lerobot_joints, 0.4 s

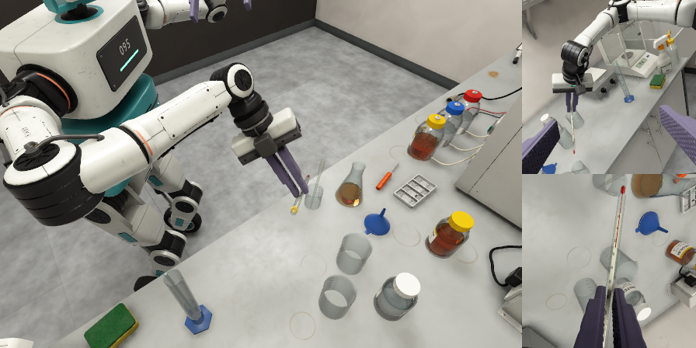R joints 105 43 -100 104 -112 82 -38, 585 -234 243, 52 -17 -84, 85 23 48, 10. L joints 63 54 -15 119 -57 81 -28, 359 112 466, 12 -89 -43, -97 -2 -23, 128. Torso joints 359. Camera 573 -636 747, -11 65 -75, 99 14 -2
{"right_j1.pos": 105.4, "right_j2.pos": 43.1, "right_j3.pos": -99.7, "right_j4.pos": 104.0, "right_j5.pos": -111.9, "right_j6.pos": 81.9, "right_j7.pos": -37.8, "right_grip.pos": 8, "left_j1.pos": 63.1, "left_j2.pos": 53.8, "left_j3.pos": -15.4, "left_j4.pos": 118.9, "left_j5.pos": -57.2, "left_j6.pos": 80.6, "left_j7.pos": -27.9, "left_grip.pos": 100, "t1.pos": 359.5}

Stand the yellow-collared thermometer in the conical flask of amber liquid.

{"right_j1.pos": 108.2, "right_j2.pos": 34.2, "right_j3.pos": -101.5, "right_j4.pos": 97.6, "right_j5.pos": -116.0, "right_j6.pos": 82.9, "right_j7.pos": -50.1, "right_grip.pos": 6, "left_j1.pos": 63.1, "left_j2.pos": 53.8, "left_j3.pos": -15.4, "left_j4.pos": 119.0, "left_j5.pos": -57.2, "left_j6.pos": 80.6, "left_j7.pos": -27.9, "left_grip.pos": 100, "t1.pos": 359.6}
